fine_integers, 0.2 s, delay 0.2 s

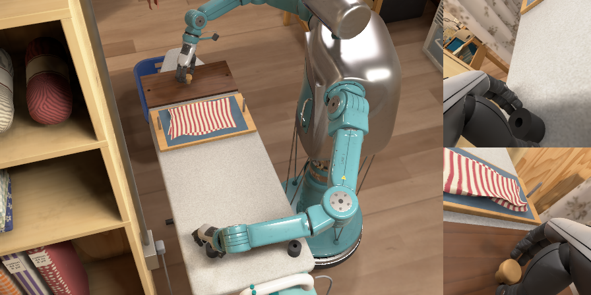R 561 -223 924, 0 0 -100, 50 87 0, 42, tips 15 18 124, 21 75 125, 4 75 125. L 467 521 909, 0 0 -100, -75 66 0, 54, tips 15 -12 125, 21 -81 126, 4 -81 126. Base. Camera 439 1228 2224, 0 -64 -77, -100 1 -1
56051,-22257,92447,-8132,-30333,30,4206,1519,1825,12410,2120,7544,12524,390,7518,12536,46711,52124,90859,12970,-28577,16,5401,1500,-1225,12455,2083,-8118,12565,411,-8135,12557,0,0,0

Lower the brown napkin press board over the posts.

56052,-22256,92426,-8137,-30342,32,3241,1521,2349,12411,2120,7044,12524,390,6996,12537,46715,52160,90832,12974,-28579,-5,4250,1500,-1925,12455,2083,-7618,12565,412,-7612,12557,11,1,0
